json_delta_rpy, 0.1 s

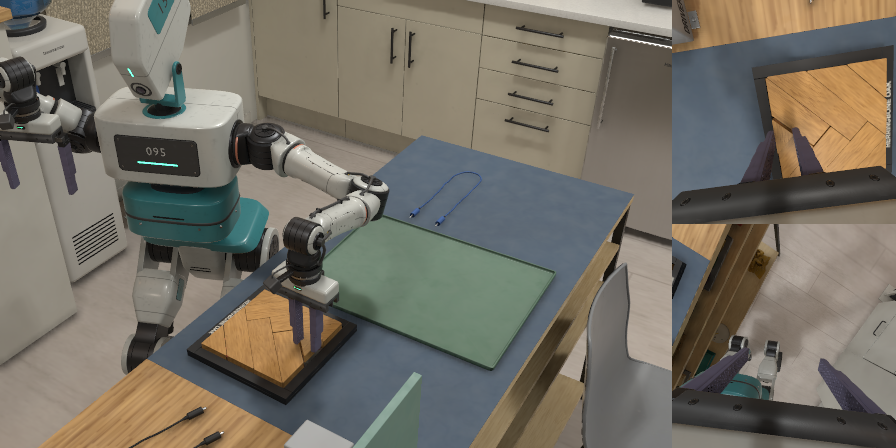R 317 -196 254, 0 0 -100, 0 -100 0, 128. L 488 431 50, 0 -1 -100, -39 -92 1, 32. Base. Camera 1632 728 1120, -82 -17 -55, -19 98 -1

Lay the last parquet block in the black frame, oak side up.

{"left": {"position": {"x": 0.3, "y": -0.2, "z": -3.6}, "grip": 0.00}}
